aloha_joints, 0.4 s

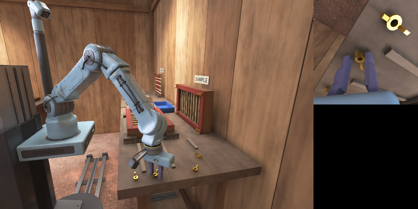R joints 41 52 -1 88 -11 47 -105, 491 -389 17, 0 0 -100, -76 65 0, 26. Torso joints 497. Base. Camera 403 -864 391, 21 95 -23, 98 -21 0
[0.721, 0.901, -0.021, 1.535, -0.185, 0.823, -1.830, 0.36, 0.497, 0.000, 0.000, 0.000]

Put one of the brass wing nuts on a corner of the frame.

[0.723, 0.909, -0.021, 1.528, -0.185, 0.822, -1.830, 0.36, 0.497, 0.000, 0.000, 0.000]
